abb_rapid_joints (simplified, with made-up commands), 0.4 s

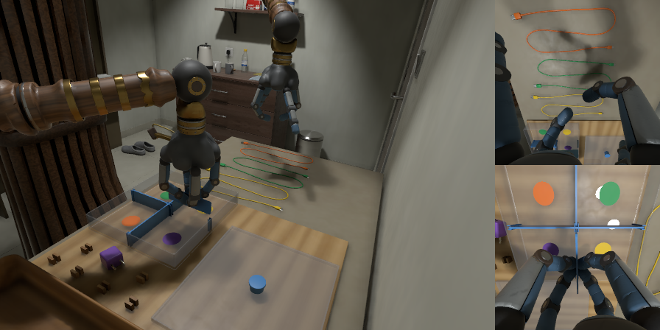R joints 46 39 -89 100 41 -99 5, 585 -110 85, -4 0 -100, 70 71 -2, 3, tips 0 -13 172, 11 0 172, 1 10 172, -11 -2 172. L joints 53 87 -115 105 80 -67 -80, 636 287 193, 0 0 -100, 70 71 0, 32, tips 0 26 163, 146 0 157, 0 -26 162, -146 0 157. Torso joints 513. Base. Camera 950 -591 483, -37 81 -45, 89 44 7
T_ROB_R: MoveAbsJ [45.7,38.9,-89.4,100.1,41.0,-99.2,5.2], v10, fine, tool0;
T_ROB_R: g_MoveTo 3.5;
T_ROB_R: Set_thumb [0.0,-12.9,172.3];
T_ROB_R: Set_index [10.9,0.0,171.5];
T_ROB_R: Set_middle [0.9,10.2,171.8];
T_ROB_R: Set_ring [-10.8,-1.9,171.7];
T_ROB_L: MoveAbsJ [52.6,86.5,-114.8,104.5,79.7,-66.9,-79.8], v10, fine, tool0;
T_ROB_L: g_MoveTo 31.9;
T_ROB_L: Set_thumb [0.0,25.7,163.0];
T_ROB_L: Set_index [145.9,-0.3,157.5];
T_ROB_L: Set_middle [0.0,-25.8,162.4];
T_ROB_L: Set_ring [-146.0,-0.2,157.4];
Set_torso [512.8];
Set_base [0.0,0.0,0.0];

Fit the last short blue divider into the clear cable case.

T_ROB_R: MoveAbsJ [44.3,38.8,-88.5,97.5,42.2,-99.1,4.4], v30, fine, tool0;
T_ROB_R: g_MoveTo 0.0;
T_ROB_R: Set_thumb [0.0,1.2,162.3];
T_ROB_R: Set_index [-15.1,-0.5,151.1];
T_ROB_R: Set_middle [-0.1,-15.9,151.3];
T_ROB_R: Set_ring [14.2,6.1,151.7];
T_ROB_L: g_MoveTo 32.5;
T_ROB_L: Set_thumb [0.0,26.1,162.4];
T_ROB_L: Set_index [146.4,-0.3,157.3];
T_ROB_L: Set_middle [0.0,-26.1,162.6];
T_ROB_L: Set_ring [-146.3,-0.2,157.9];
Set_base [0.1,0.1,0.0];
